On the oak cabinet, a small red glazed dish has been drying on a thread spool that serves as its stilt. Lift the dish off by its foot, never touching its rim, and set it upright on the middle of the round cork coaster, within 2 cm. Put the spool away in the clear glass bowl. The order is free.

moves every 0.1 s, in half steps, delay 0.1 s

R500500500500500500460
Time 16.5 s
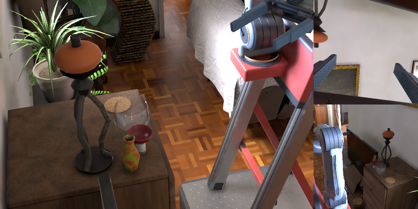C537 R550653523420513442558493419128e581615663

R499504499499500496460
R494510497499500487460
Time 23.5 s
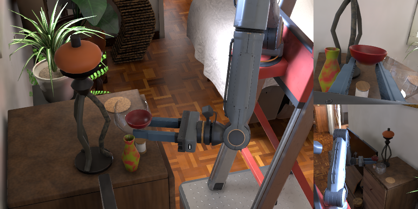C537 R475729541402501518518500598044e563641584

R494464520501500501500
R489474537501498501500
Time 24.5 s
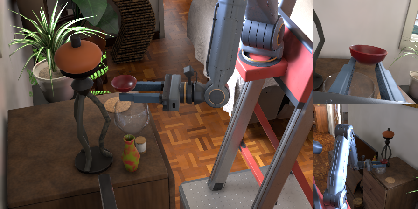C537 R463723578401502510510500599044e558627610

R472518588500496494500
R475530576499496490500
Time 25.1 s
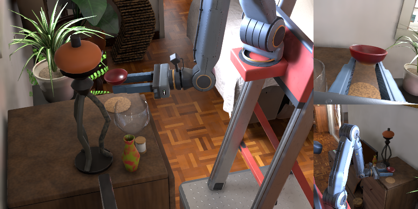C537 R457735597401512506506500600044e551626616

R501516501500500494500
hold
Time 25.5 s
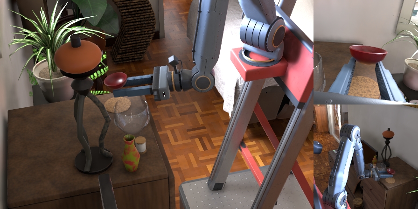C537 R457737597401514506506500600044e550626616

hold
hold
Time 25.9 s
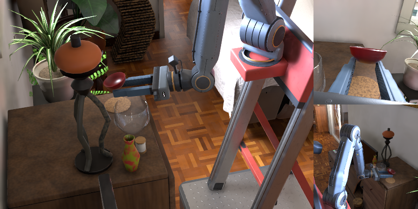C537 R457738597401514506506500600044e550627616

R503536500500502494500
R504542501499502493500
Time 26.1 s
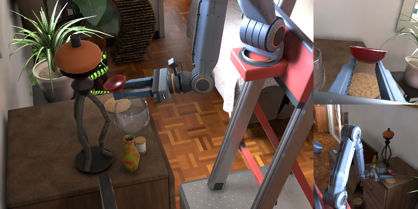C537 R457741597402516507507500600044e548628613

R504540501500500494500
R503532503500500494500
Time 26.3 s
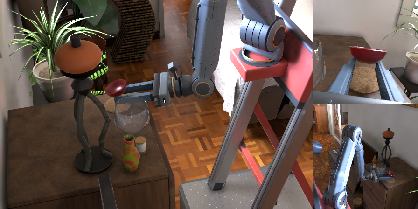C537 R458746597402519507507500600044e546630611

R503522500500500494500
R501514501500500492500
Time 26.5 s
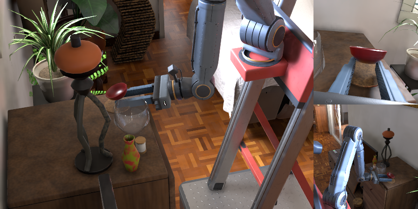C537 R458748597402521507507500600044e545631610

R499508501499500482500
R496504501497500469500
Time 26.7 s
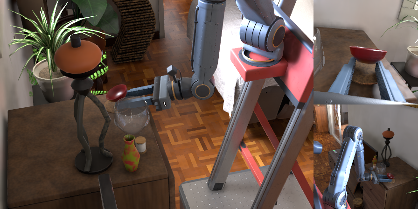C537 R458750597404526507507500600044e546629613

R497500500498498462500
R499500501498496462500
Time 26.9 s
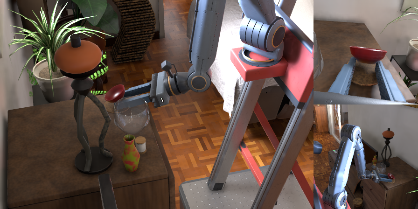C537 R457750597408539506507500600044e552624621

R499500501498496462500
R496502501498496462500
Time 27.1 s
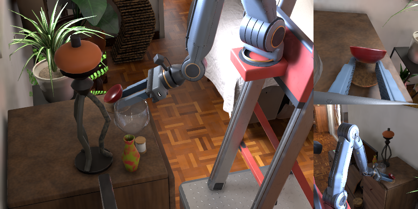C537 R457750597415552505505499600044e557621628

R497502500498498465500
R497502500498500467500
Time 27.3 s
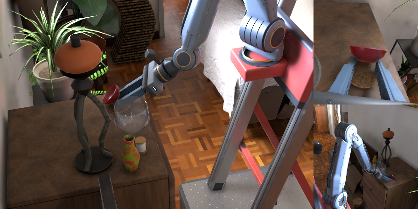C537 R457750597422563504504499600044e560619632

R499502499498500470500
R499500501500500475500
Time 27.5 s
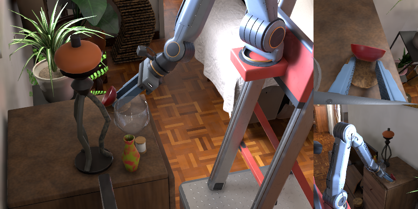C537 R457750597430571503504500600044e561618635

R499500501500500477500
R500502500499500482500
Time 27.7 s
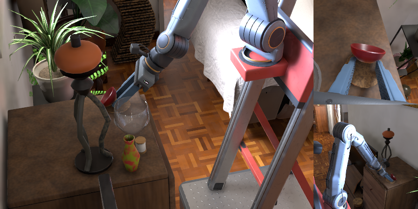C537 R456750597436577503504500600044e561618636

R504502499500500489500
R508500500
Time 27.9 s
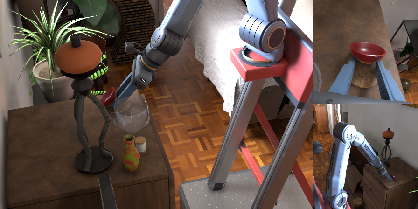C537 R457750597439580503504500600044e561618636

R517500500
R525500500
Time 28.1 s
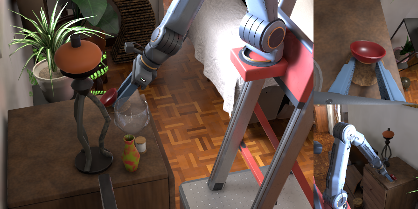C537 R458750597440580503504500600044e562618637

R531500500
R534500500
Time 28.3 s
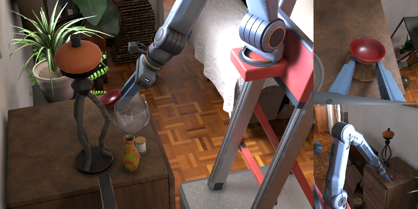C537 R462750597440580503504500600044e564617637

R535500498
R535498498499500499500
